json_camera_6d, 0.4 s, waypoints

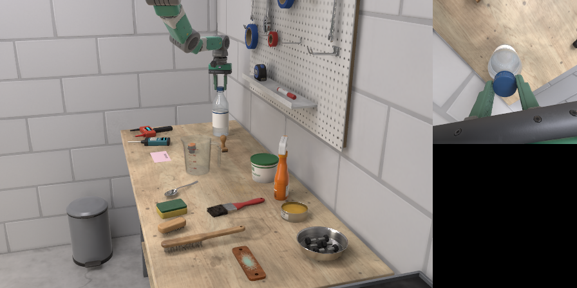R 20 -284 2311, 1 94 35, -99 -5 16, 37. Base. Camera 783, -1 -94 -35
{"arm": {"position": [0.020, -0.284, 2.311], "rotation": [-0.172, 0.342, -0.924, -0.985, -0.051, 0.164], "gripper": 0.037}, "base": [0.000, 0.000, 0.000]}

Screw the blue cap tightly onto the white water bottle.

{"arm": {"position": [0.018, -0.274, 2.312], "rotation": [-0.886, 0.167, -0.432, -0.463, -0.302, 0.833], "gripper": 0.027}, "base": [0.000, 0.000, 0.000]}
